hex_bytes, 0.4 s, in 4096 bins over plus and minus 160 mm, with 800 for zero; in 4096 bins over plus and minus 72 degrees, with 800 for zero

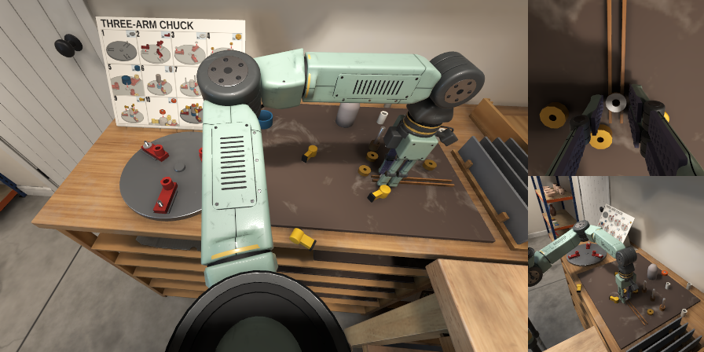R 309 439 364, 0 100 0, -8 0 -100, 29. Camera 1336, 0 78 63, 100 0 0

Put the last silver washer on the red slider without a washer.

8017FF806800800800E37
